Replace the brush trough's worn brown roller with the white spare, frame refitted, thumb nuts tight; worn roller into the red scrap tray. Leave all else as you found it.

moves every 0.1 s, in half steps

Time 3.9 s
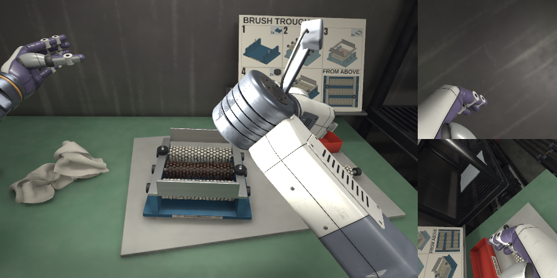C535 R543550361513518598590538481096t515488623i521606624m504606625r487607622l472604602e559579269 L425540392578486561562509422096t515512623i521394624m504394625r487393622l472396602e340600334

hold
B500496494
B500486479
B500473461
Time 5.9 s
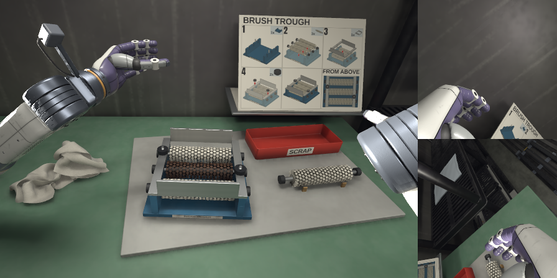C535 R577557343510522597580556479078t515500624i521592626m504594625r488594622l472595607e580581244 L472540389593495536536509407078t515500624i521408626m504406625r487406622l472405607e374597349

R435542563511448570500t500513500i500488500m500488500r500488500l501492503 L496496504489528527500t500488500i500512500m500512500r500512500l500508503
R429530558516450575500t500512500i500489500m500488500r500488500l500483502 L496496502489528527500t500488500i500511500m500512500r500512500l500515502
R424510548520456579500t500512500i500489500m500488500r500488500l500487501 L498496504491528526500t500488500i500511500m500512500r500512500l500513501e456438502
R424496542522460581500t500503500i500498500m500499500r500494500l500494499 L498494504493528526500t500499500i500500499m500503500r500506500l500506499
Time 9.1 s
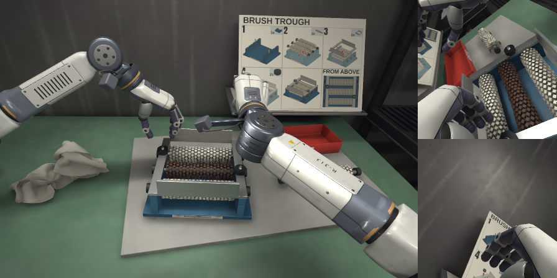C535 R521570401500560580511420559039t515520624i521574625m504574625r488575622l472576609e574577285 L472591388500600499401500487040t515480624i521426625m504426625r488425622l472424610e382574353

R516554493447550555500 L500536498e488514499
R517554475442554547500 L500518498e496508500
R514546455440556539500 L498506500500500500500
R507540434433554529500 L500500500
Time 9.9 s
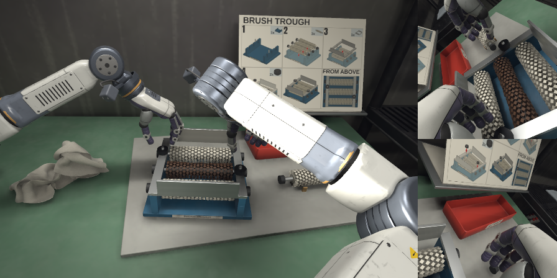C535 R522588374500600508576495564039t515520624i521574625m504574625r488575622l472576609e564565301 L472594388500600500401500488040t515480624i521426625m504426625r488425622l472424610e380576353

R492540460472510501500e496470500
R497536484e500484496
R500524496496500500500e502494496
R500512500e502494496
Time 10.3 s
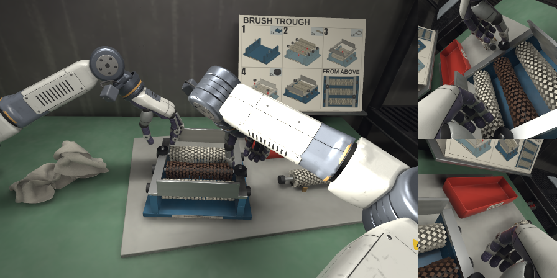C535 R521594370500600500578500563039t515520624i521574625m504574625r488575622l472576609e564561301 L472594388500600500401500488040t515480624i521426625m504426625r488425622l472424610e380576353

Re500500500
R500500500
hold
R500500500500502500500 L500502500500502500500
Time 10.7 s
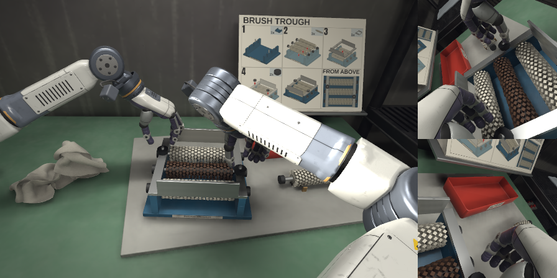C535 R521594370500600500578500563039t515520624i521574625m504574625r488575622l472576609e564561301 L472594388500600500401500488040t515480624i521426625m504426625r488425622l472424610e380576353

R502502496500514500500e496486502 L502502496500514500500
R505506490500528500500e490470504 L503506490500528498500
R506512492500536500500e484456507 L501512490500536500500
R504518496500540500500t500503500i500496500m500497500r500496500l500498500e479458513 L500520494500540500500t500496500i500503500m500503500r500504500l500502500
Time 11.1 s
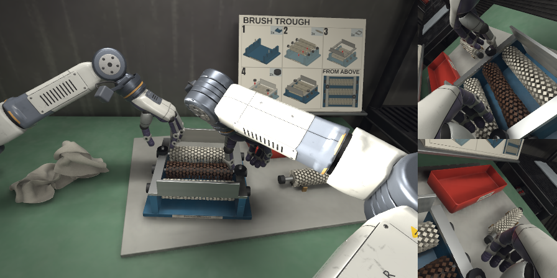C535 R522596368500600500588500547039t515520624i521574625m504574625r488575622l472576609e562556302 L472596386500600500400500507040t515480624i521426625m504426625r488425622l472424610e382577353

R502522500500542500500t500506500i500494500m500494500r500494500l500494500e475460517 L500522500500542500500t500493500i500506500m500506500r500506500l500505500
R500522500500540500500t501515497i500492498m500496499e471462519 L500524502500540500500t501484497i500508499m500504499l500505500
R500516502500536500500t500503500i500495500m500495500r500495500e473464517 L502518500500536500500t500496500i500504500m500505500r500505500l500504500
R500510500500526500500t500501501i500496500m500495500r500495500l500495500e477470513 L500512500500526500500t500501500i500504500m500504500r500505500l500505500
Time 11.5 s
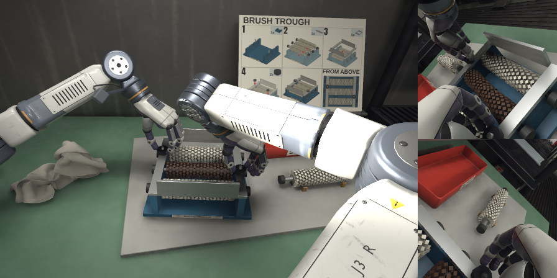C535 R521599369500600500598500522025t515527623i521567625m504568625r488568622l472571609e557548305 L472600386501600500406500533026t515472624i521432625m504432625r488432622l472429610e388578353

R502506500500504500500t500495502i500503501m500496501r500495500l500495500e492480498 L502506500500504500500t500504501i500498501r500505500l500505500
R502504500500476500500t500499500i500499500m500498500r500496500l500495500 L502504502500476502500i500498500m500504500l500505500
R500500500500442500500t502518494i500490497m500497498r500497500l500496500 L500500500500442502500t501484496i500508498m500503499
R498498498500414500500t504538484i499478493m500491496r500499500l500499500 L500498498500414500500t503466487i499519494m500507497
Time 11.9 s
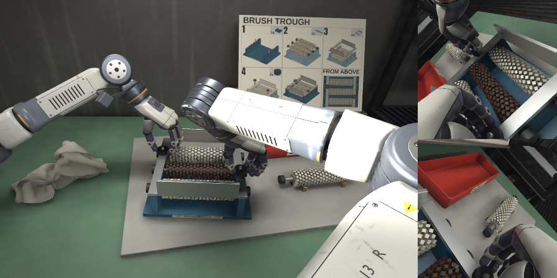C535 R522600369500600500590500544022t516528623i521565625m504565625r488563622l472565610e559546302 L472601387499600500401499510022t514472624i521434625m504436625r488436622l472434610e385579353

R500498498500398500500t506545477i499475490m500487495r500497500l500497500e558520427 L500498496500400498500t506455476i499526490m500510495r500502500l500502500
R502498498500392500500t505542479i499475490 L504498496500394498500t507458478m500511495
R504498500500392500500i499474490m501487495 L506498498500394500500t508460479i499526490m501512495r500503500l500503500
R506498500502394502500t503536482i497476491 L508498500500394500500t508463482i499524491m501512496
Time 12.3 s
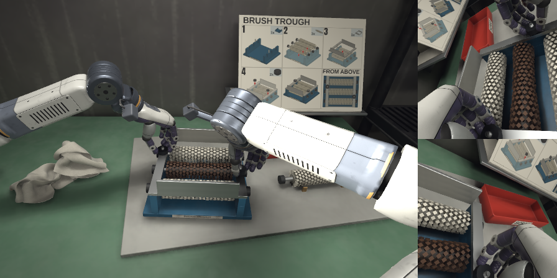C535 R521600368500600499547501589017t517531623i525563625m503565625r488560622l472562610e570552288 L471601386500600500413500450019t512469623i522434625m503436624r488438622l472436610e376578352

R506498502502394502500t502531486i495482493m502489496e537534432 L508498500500394500500t509466484i498521492m501510496
R506498502502396502500t501524490i494487495m502492497 L506498500500396500500t508470488i498518494m500509497
R506500502500400502500t499516495i498489497m502494498 L506498502500400500500t508477492i498514496m500507498
R506500502500400502500t498511497i498492498m502495499 L506498504500400502500t507480494i499513497m501505499
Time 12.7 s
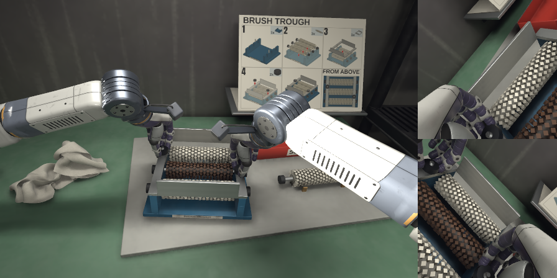C535 R521600368500600499477501597019t517531623i522564625m503566625r488560622l472562609e575558277 L472600386501600500467500405020t513470623i521434625m503436625r488439622l472438610e383573353

R506500504500402502500t497508498i499493498m501496499 L508500502500402502500t506483495i499511497m501504499e580456494
R506500504502402502500t497507498i499494498m501494498 L508500502500402502500t506485496i500509498m501503499e583426488
R506500504502412502500t498505499i500496499m500497499 L506500502500410502500t504491498i500505499m500502499e579416482
R506500504500430502500t500502500i500499500m499500500e488512537 L506500504500428502500t501498500i500501500m500501500e567430481
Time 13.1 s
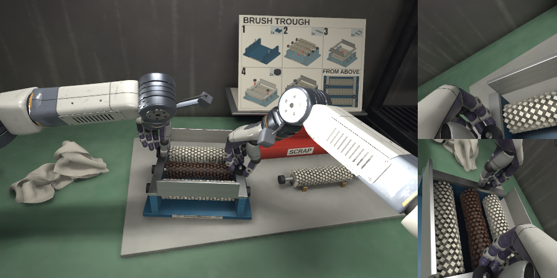C535 R521600368500600500419500559021t518528624i522564625m504565625r488560622l472562609e574561281 L472600386501600500538500407022t513472624i521434626m504436625r488439622l472438610e398561351

R506500504500452502500t500499500i500502500m500502500r500502500l500502500 L504500504500452502500t500501500i500498500m500499500r500498500l500498500
R504500504500476500500t499497500i500504500m500504500r500504500l500504500 Lt501503500i500496500m500497500r500496500l500496500
Rt498492500i500507500m500508500r500512500l500510500 L504500502498492502500t502508500i500492500m500492500r500488500l500488500
Rt497490500i499509500m500508500r500511500l500511500 Lt503509500m500489500r500489500l500487500
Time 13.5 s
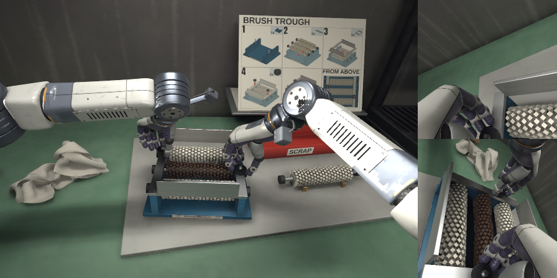C535 R522600368500600500411500546028t517526624i522569626m504569626r488565622l472567610e573563285 L473600387500600500551500414030t513476624i521430626m504432625r488435622l472433610e404557349

Rt498493500i499507500m500505500r500510500l500510500 Lt502507500i500496500m500493500r500491500
Rt499497500i499502500 L498498500500500500500t501502500
Rt499500500 Lm500501500r500498500
hold
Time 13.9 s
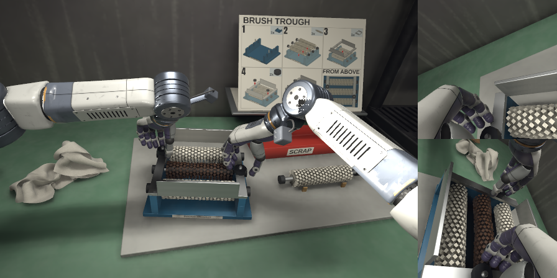C535 R522600368500600500411500546040t515519624i521574626m504574626r488575622l472576610e573563285 L473600387500600500551500414040t515481624i521426626m504426625r488425622l472423610e404557349

hold
hold
R487500521 L499500522
R476500539 L498500542e508496498
R468500542 L494502548e506496498
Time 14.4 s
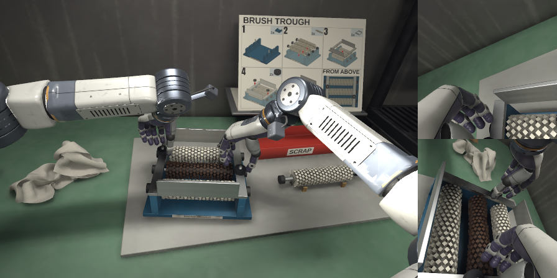C535 R519600373500600500411500546044t515515625i521574626m504574626r488575622l472576610e571563289 L473600391500600500551500414044t514485624i521426626m504426625r488425622l472423610e405557349

R469502530 L488502541t501498500
R467500514t501507500 L477502529t501494500
R464500500t503508500 L467500520t499492500
R465498484t505509500 L462500504t497491499
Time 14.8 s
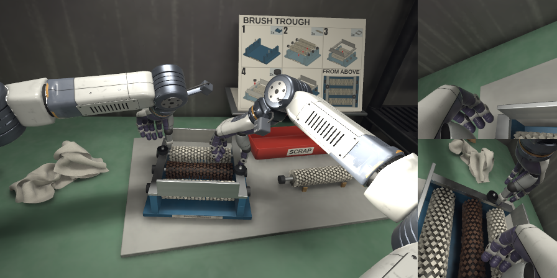C535 R515600376500600500411500546043t509515624i521574626m504574626r488575622l472576610e569562293 L470600397500600500551500414043t520484625i521426626m504426625r488425622l472423610e403557349

R473498471t507508500 L463500488t494492499
R490500460t510505500 L473500471t492497499
R508500462 L488500463t492502500e480486501
R527500473t505497501 L508502464t494505500e496472494
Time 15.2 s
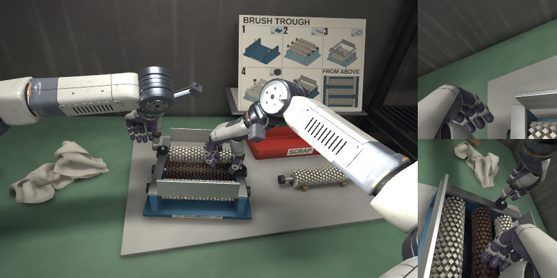C535 R512600369500600500411500546033t518526624i521574626m504574626r488575622l472576610e571563290 L464600392500600501551500414032t512473623i521426626m504426625r488425622l472423610e397556350

R533500486t501495501 L523500471t497506501
R536502502t498493501 L533502482t500508501
R533502516t495492501 L538502494t503509502
R523502529t493491501e493496514 L535502512t507509502
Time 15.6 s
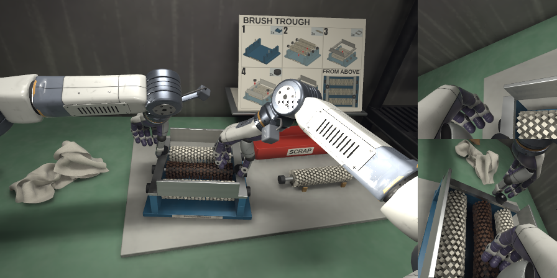C535 R518600369500600500411500546039t526520625i521574626m504574626r488575622l472576610e572564287 L469600389500600500551500414041t506481624i521426626m504426625r488425622l472423610e401553349

R512502537t490493500e487492525 L529502527t510506502
R496504540t488498499e484492531 L512504537t511501501
R478502533t489504499 L496504538t509496500
R465500516t492508499 L477502529t505495499
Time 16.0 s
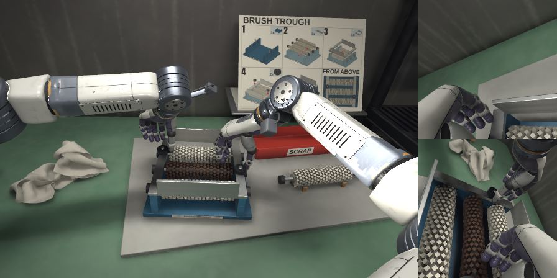C535 R518600375500600500411500546047t513512624i521574626m504574626r488575622l472576610e570562292 L472600395500600500551500414046t518487625i521426626m504426625r488425622l472423610e405554348

R462498498t497508499 L469498516t502493499
R469498484t501508500 L466498500t499495499
R481498473t504505500 L467500488t495495499
R492500466t507503501 L475500475t493497500
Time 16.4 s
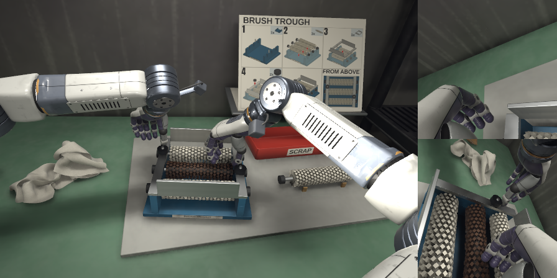C535 R512600373500600500411500546035t506524623i521574626m504574626r488575622l472576610e569562292 L466600396500600500552500414035t524476623i521426626m504426625r488425622l472423610e399554349

R504500464t510500501 L488500463t491501500
R522500469t511495502 L506500460t489505501e498490498
R537502480t509491502 L524502465t491509501e512492495
R542504500t505489502 L537502478t494512502
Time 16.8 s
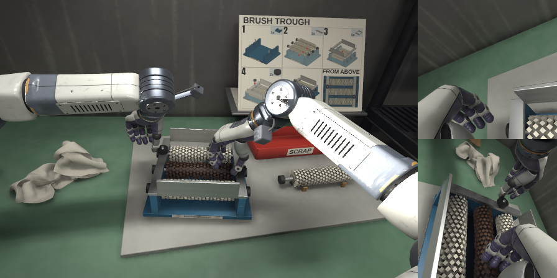C535 R515600368500600500411500546031t521528624i521574626m504574626r488575622l472576610e572563287 L466600390500600501552500414032t510473623i521426626m504426625r488425622l472423610e397553349

R539504516t500487502 L542504492t499513502
R526504531t496488501 L537502512t504512502
R512504537t493491500 L529502527t508507501
R494502536t491497500e484490531 L512502535t510501501
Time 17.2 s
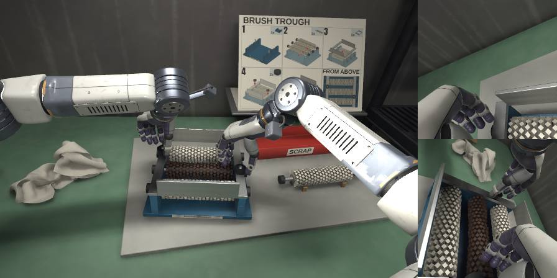C535 R519600373500600500411500546049t522510625i521574626m504574626r488575622l472576610e571563289 L473600392500600500551500414049t510490624i521426626m504426625r488425622l472423610e404554348

R479502529t490503499 L496502536t509496501
R467500516t491508499 L479502527t505493500
R462500500t494511499 L469500516t502491500
R467498486t500513500 L464500502t499489499
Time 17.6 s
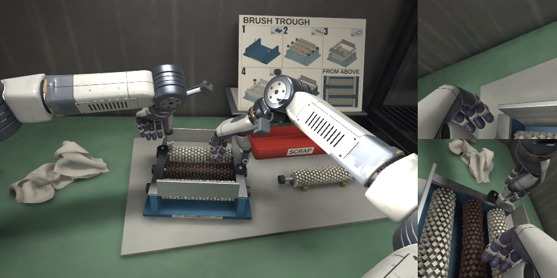C535 R514600375500600500411500546048t505511623i521574626m504574626r488575622l472576610e569562293 L469600397500600500551500414046t523487625i521426626m504426625r488425622l472423610e403554349

R475498473t506514500 L463500488t495489499
R488498465t511512500 L473500473t492492499
R500500460t515507501 L486500461t490499500
R522500467t514499502 L506500460t489504500
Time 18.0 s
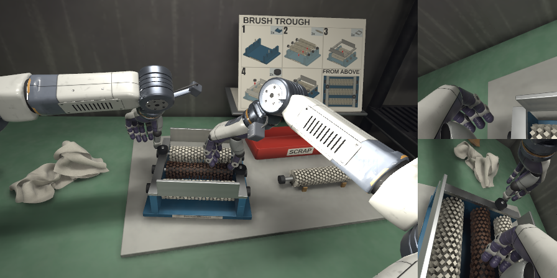C535 R511600369501600500411500545030t514529623i521574626m504574626r488575622l472576610e571562290 L464600393500600500552500415030t517471623i521426626m504426625r488425622l472423610e397554350

R535502482t509494502 L524502465t491508501
R540504502t504493501 L535502480t495510501e528494495
R535504516t500491501 L540502494t500512502
R525504529t495489501 L537502512t504511502
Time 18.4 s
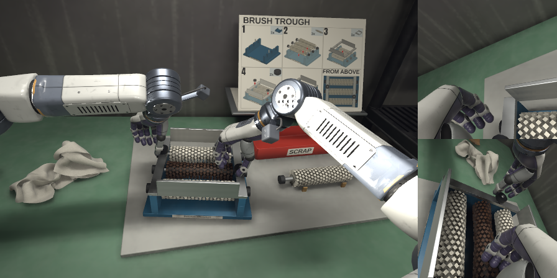C535 R517600369500600500411500546033t526526623i521574626m504574626r488575622l472576610e572563287 L468600389500600500551500414037t504478623i521426626m504426625r488425622l472423610e401553349

R514502537t493490502 L531502524t510508502
R498504540t490493501 L516504535t512502501
R482504535t489500500e483490529 L498504538t512496500
R467502520t488507499 L480502531t508492500
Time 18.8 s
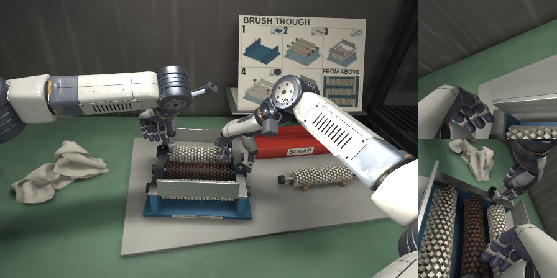C535 R518600374500600500411500546052t521507625i521574626m504574626r488575622l472576610e570563292 L473600394499600500551500414048t515488625i521426626m504426625r488425622l472423610e405554348

R460498502t489513499 L467500518t504492499
R463498486t494516499 L464498500t500492499
R473498473t502516500 L467500486t496494499
R488498465t509513500 L475500471t493497500
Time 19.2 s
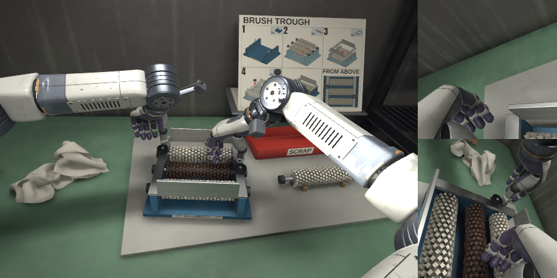C535 R512600373500600500411500546036t503523623i521574626m504574626r488575622l472576610e569562292 L466600396500600500552500414035t524476623i521426626m504426625r488425622l472423610e400554349

R504498462t512507501 L488500463t491501501e480492501
R522500469t512500501 L508500460t489505501
R535502480t510494502 L524500463t491509502
R546504496t507490502 L541502470t494513502
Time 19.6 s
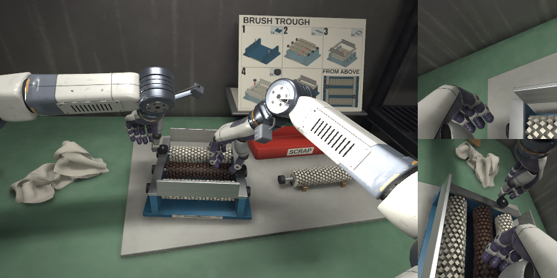C535 R515599368500600500411500546025t520534622i521574626m504574626r488575622l472576610e572563287 L466600390500600500552500414031t510472623i521426626m504426625r488425622l472423610e397553349

R548506506t503486503 L547502480t499514502
R539506510t496483503 L537502488t504512501
Rt492483502 L520502497t506507501
Rt491490500 Lt504499500
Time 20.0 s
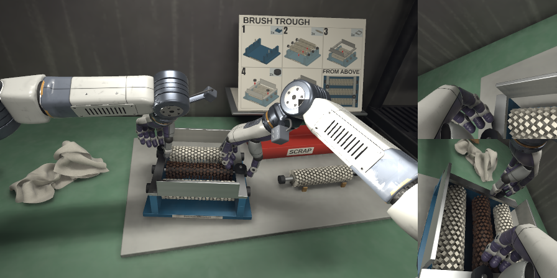C535 R521600369500600500411500546041t520518625i521574626m504574626r488575622l472576610e573564286 L472600388499600500551500414045t512485625i521426626m504426625r488425622l472423610e403553348

Rt495500500 L498500500t503496500
Rt497504500 Lt502495500
Rt499505500 Lt501497500
hold
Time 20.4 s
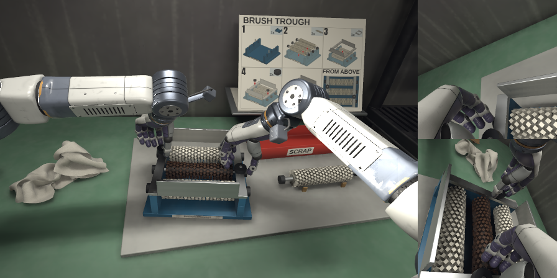C535 R521600369500600500411500546041t515518625i521574626m504574626r488575622l472576610e573564286 L472600388500600500551500414040t515481625i521426626m504426625r488425622l472423610e403553348

R504500502 L502502500
hold
R502500500
hold
hold
